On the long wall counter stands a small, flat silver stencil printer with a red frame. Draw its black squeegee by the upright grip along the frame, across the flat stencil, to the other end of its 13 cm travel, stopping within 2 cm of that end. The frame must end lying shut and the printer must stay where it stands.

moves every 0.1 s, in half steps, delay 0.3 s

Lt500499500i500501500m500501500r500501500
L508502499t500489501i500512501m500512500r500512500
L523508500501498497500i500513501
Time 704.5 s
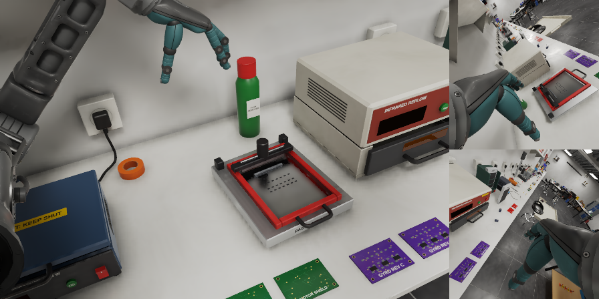C538 R579554320500600501593500538096t515488623i521606624m504606625r487607622e553522220 L486572405500600500408500462096t515512623i521394624m504394625r487393622e400585379

L543516501502498495500t500485501i500513501m500512500r500512500
L559524500504498492500t500487500i500512500m500512500r500512500
L570536500504496492500t500487500i500511500m500512500r500512500
L575548500505496490500t500488500i500510500m500512500r500512500
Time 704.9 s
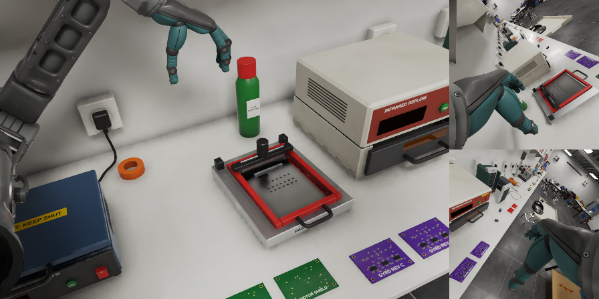C538 R579554320500600501593500538096t515488623i521606624m504606625r487607622e553522220 L489573405501600500408501461081t515502624i521406625m504405625r488404622e401584379

L573562501505496490500t500495500i500501500m500501500r500506500
L568570499505496490500t501483498i500508499m500504499r500505500
L557574498505494490500t500501500i500501500m500501500r500503500e497498499
L544570499505496490500t501489498i500510499m500507499
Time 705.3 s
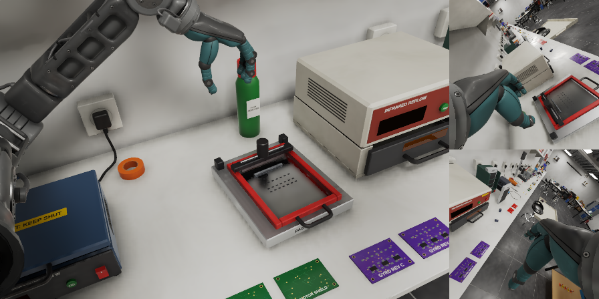C538 R579554320500600501593500538096t515488623i521606624m504606625r487607622e553522220 L503581405506600503409507459053t515487624i521419626m504419625r488418622e402582381

L530562500504496492500t499505500i500500501m500503500
L522552501t499503500i500499500
L515540501501498497500t499506501i500497500
L509528501
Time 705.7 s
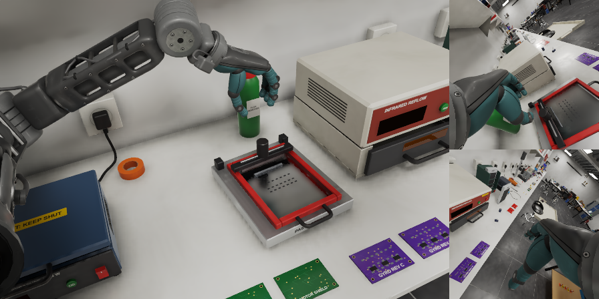C538 R579554320500600501593500538096t515488623i521606624m504606625r487607622e553522220 L514595405512599506411514457040t516478624i521425625m504422625r488422622e402581381

L504518501499500498500
L502510499
L502506499
hold
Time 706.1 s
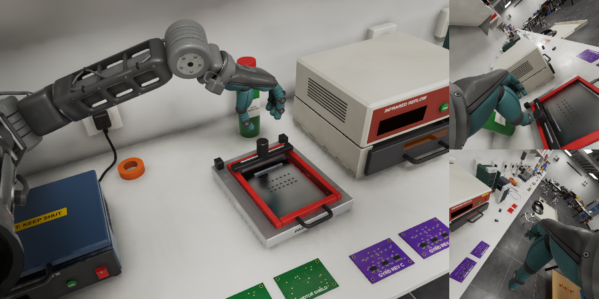C538 R579554320500600501593500538096t515488623i521606624m504606625r487607622e553522220 L517603405514599507411515456046t515484624i521423625m504423625r488422622e402582380

hold
L500502500
L497520497
L494540496
L494552496
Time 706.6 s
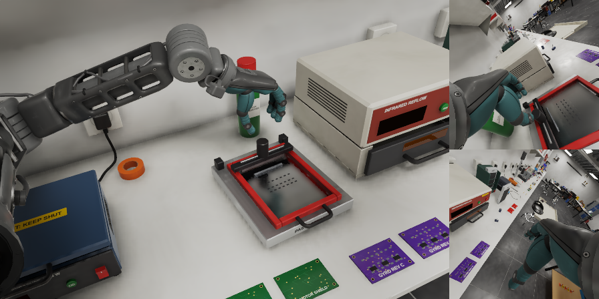C538 R579554320500600501593500538096t515488623i521606624m504606625r487607622e553522220 L517604405514599507411516456046t515484624i521423625m504423625r488422622e402583380

L497552497502502499500
L498544501e491506493
L500534500e494502496
L500520500
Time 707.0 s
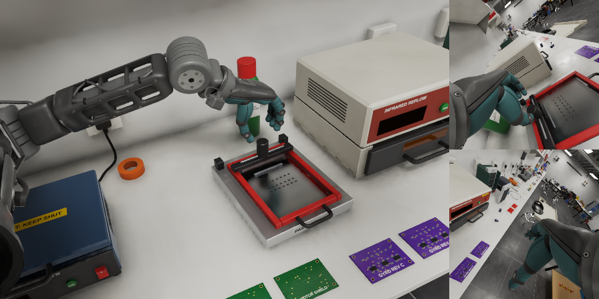C538 R579554320500600501593500538096t515488623i521606624m504606625r487607622e553522220 L516610404514599507411516456046t515484624i521423625m504423625r488422622e400586378

L500512500
L500506500
hold
hold
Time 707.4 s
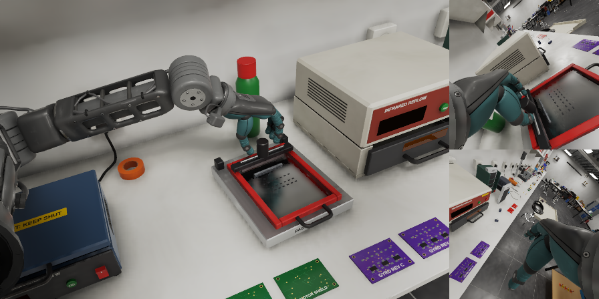C538 R579554320500600501593500538096t515488623i521606624m504606625r487607622e553522220 L516617404514599507411516457046t515484624i521423625m504423625r488422622e399587377

L500500500t500494500i500505500m500504500r500505500
L500502500
L500504500i500505500m500504500r500505500
L500504500t500496500i500505500m500504500r500505500
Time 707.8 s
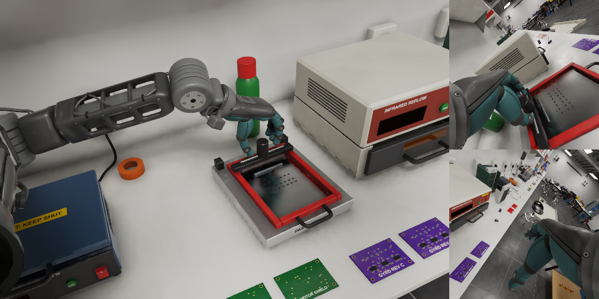C538 R579554320500600501593500538096t515488623i521606624m504606625r487607622e553522220 L516618404514599507411516457046t515484624i521423625m504423625r488422622e399588377

Lt500496500i500505500m500504500r500505500
L500502500i500505500m500504500r500505500
L500502500t500496500i500505500m500504500r500505500
L500502500t500496500i500505500m500504500r500505500
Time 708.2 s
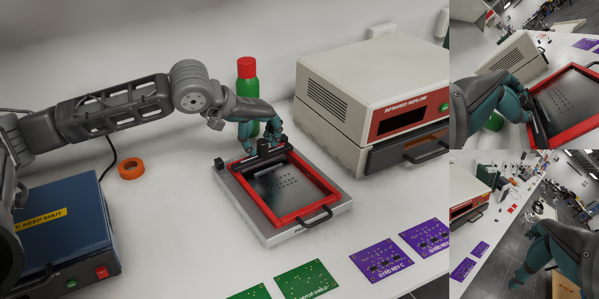C538 R579554320500600501593500538096t515488623i521606624m504606625r487607622e553522220 L516619404514599507411516457033t515477624i521430625m504428625r488429622e399588377

L500502500t500501500i500505500m500504500r500505500
Lt500501500i500505500m500504500r500505500
L502502495i500499500m500504501r500505500
L506502487i500499500m500504501r500505500
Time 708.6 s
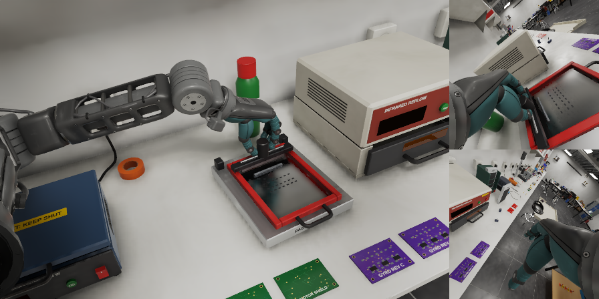C538 R579554320500600501593500538096t515488623i521606624m504606625r487607622e553522220 L516619404514599507411516457025t515474625i521436625m504433625r488435622e399588376

L512502474m500505500r500506500
L517500464t501498500i500502500m500501500r500502500
L521500454t501491498i500506498m500504498
L525502446t502483496i500510497m500505497r500501499
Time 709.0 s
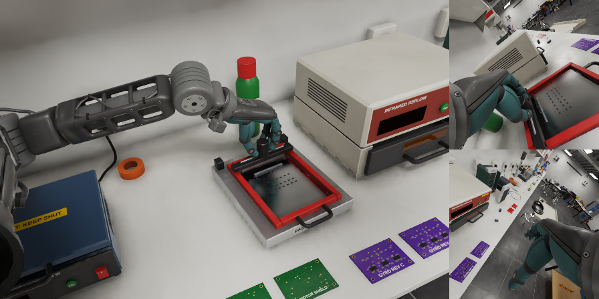C538 R579554320500600501593500538096t515488623i521606624m504606625r487607622e553522220 L517619402514599507411516457024t514475624i521436626m504437626r488442622e399588377

L528500443t502480494i499510496m500507496r500502499
L528500443t501486496r501503499e525472523
L528500443t499491497i500505499m501509497r501505498
L527500441t499494498m501508498r501504499
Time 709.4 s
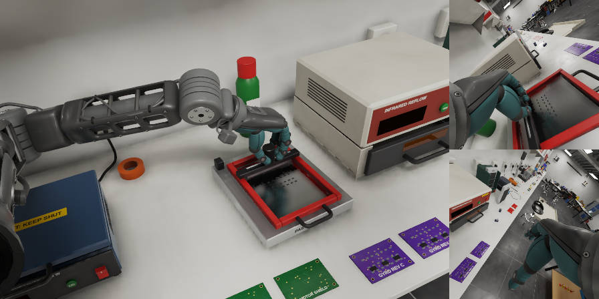C538 R579554320500600501593500538096t515488623i521606624m504606625r487607622e553522220 L521619394514599507411516457010t516465623i521444623m504437626r487442622e402586379

L524500444t499493498
L520500450i500505499m500507498
L515502460t499492497i499506498m500508497
L512502468t500492497i499507498m500509497r501504498
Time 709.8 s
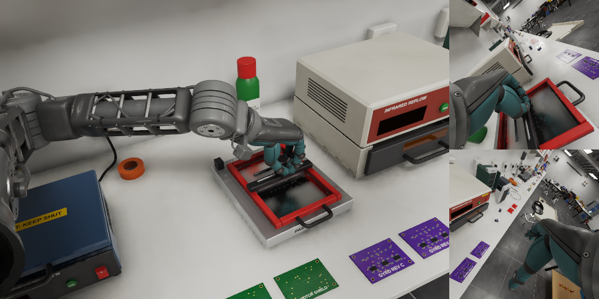C538 R579554320500600501593500538096t515488623i521606624m504606625r487607622e553522220 L527619383514599508411516457000t517458621i521447623m504440625r487443622e407581383

L508502476
L504502482t500491497
Li500507497m500508497
Li500508497m500508497
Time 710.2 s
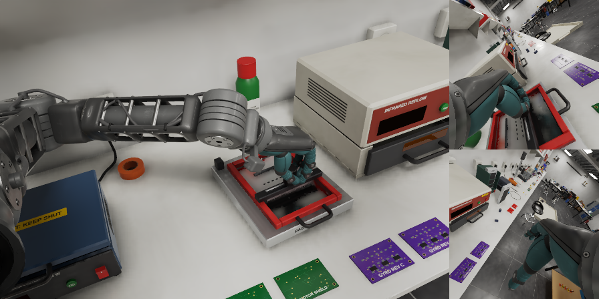C538 R579554320500600501593500538096t515488623i521606624m504606625r487607622e553522220 L530619377515599508411516457000t517457621i521447624m504441625r487443622e412583384

Lt500491496m500509497
hold
Lt500490496
L497502491i499509497
L501502485
L503504480m501510496
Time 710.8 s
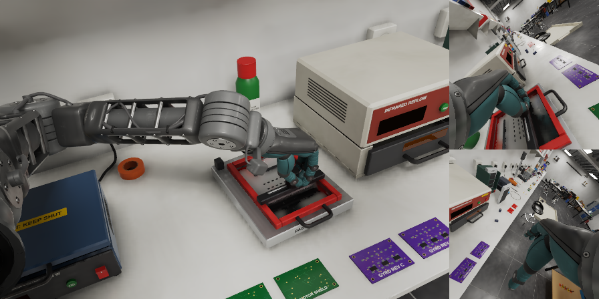C538 R579554320500600501593500538096t515488623i521606624m504606625r487607622e553522220 L531619376515599508411516457000t517456621i521447624m503442626r488443622e414584384

L506504475
L504504475t501490496i499509496
L503504480
L499504485
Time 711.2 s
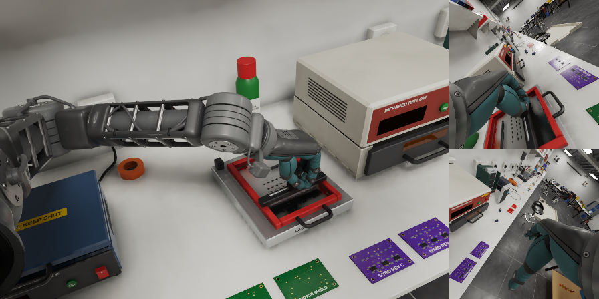C538 R579554320500600501593500538096t515488623i521606624m504606625r487607622e553522220 L532619374515599508411517457000t516456621i521448625m504443626r488442622e415586384

hold
Lr500503499
hold
hold
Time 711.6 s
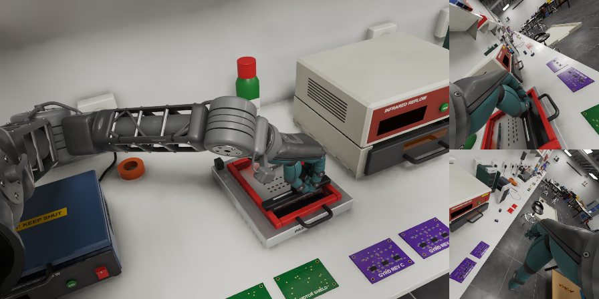C538 R579554321500600501593500538096t515488623i521606624m504606625r487607622e553522220 L533619371515599508411517457000t516456621i521448624m504443626r488442622e417589383

L495504493t500494498i499505498m500505498r500500499
L497504492t499512503i500488502m500490501r499487501
L497502492t499533504i501474503m500477501r499475501
L499494496t499538503i501469502m500472500r499475500
L500476500t500530500i499476500m500481499r502484499
L502460499i499484498m500486498r502488499
L502440495r501493499
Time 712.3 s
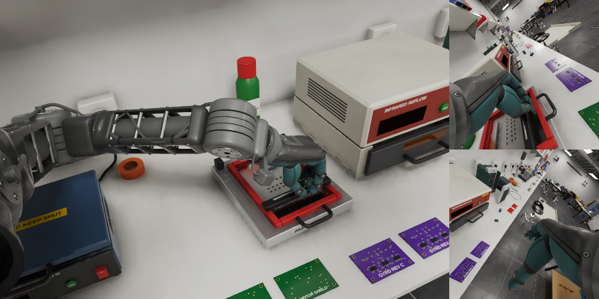C538 R579554320500600501593500538096t515488623i521606624m504606625r487607622e553522220 L533619370514599507411516457006t516461623i521443625m504438626r486435623e418590383

L507424489
L513416476
L520418463
L524436455
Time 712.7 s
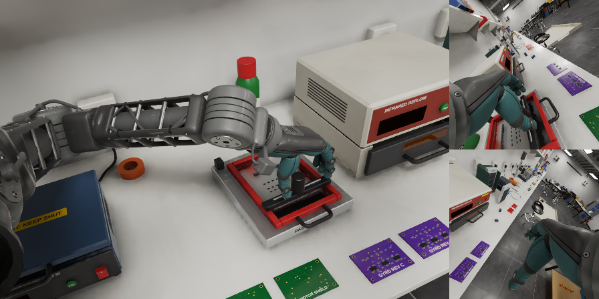C538 R579554320500600501593500538096t515488623i521606624m504606625r487607622e553522220 L533612370514599507411516457071t515497624i521410626m504411625r488410622e419588384

L522456456
L517476464
L512486474
hold
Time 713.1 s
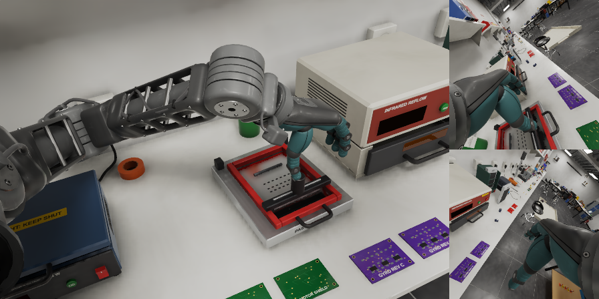C538 R579554320500600501593500538096t515488623i521606624m504606625r487607622e553522220 L536598365515599507411516457074t515498624i521409625m504409625r487409621e432590385

hold
L500502500
hold
hold
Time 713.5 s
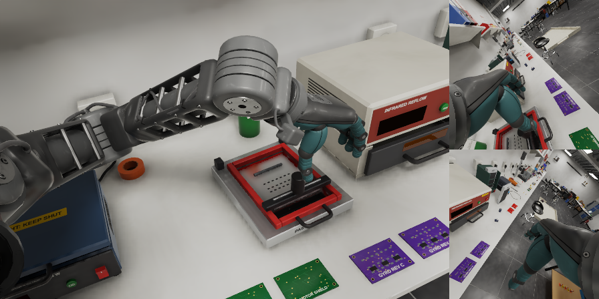C538 R579554320500600501593500538096t515488623i521606624m504606625r487607622e553522220 L539593358514599507411516457074t515498624i521409625m504409625r487409621e440592384

hold
hold
hold
hold
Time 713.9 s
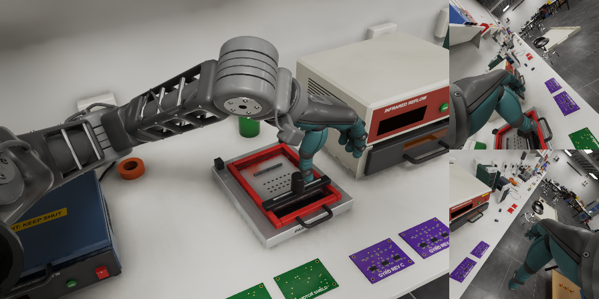C538 R579554320500600501593500538096t515488623i521606624m504606625r487607622e553522220 L539593358514599507411516457074t515498624i521409625m504409625r487409621e440592384

hold
hold
hold
hold
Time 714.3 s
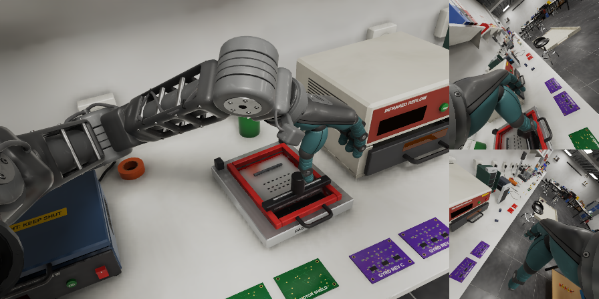C538 R579554320500600501593500538096t515488623i521606624m504606625r487607622e553522220 L539593358514599507411516457074t515498624i521409625m504409625r487409621e440592384

done
